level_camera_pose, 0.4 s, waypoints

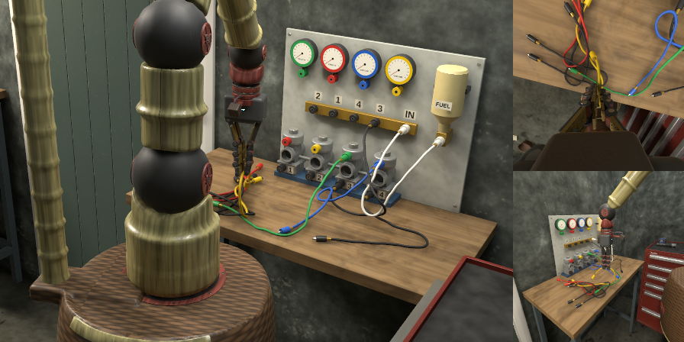R -11 611 1449, -1 100 0, 97 0 -25, 4. Base. Camera 746, 1 39 92, 100 -3 0
R497653612499600500597500475004 B500500500

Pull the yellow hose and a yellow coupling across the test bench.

R516657608500600499591500459000
